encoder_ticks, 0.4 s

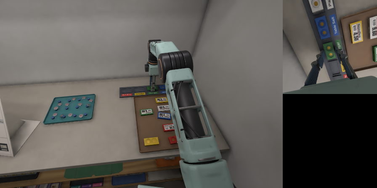R joints -14 62 -5 48 4 69 88, 689 141 39, 0 -1 -100, -98 -21 0, 43. Torso joints 349. Base. Camera 1 144 638, 71 7 -70, 10 -99 0
1884,2759,1988,2597,2097,2839,3052,43,349,0,0,2048

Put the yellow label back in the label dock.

1884,2748,1987,2594,2097,2851,3052,43,349,0,0,2048
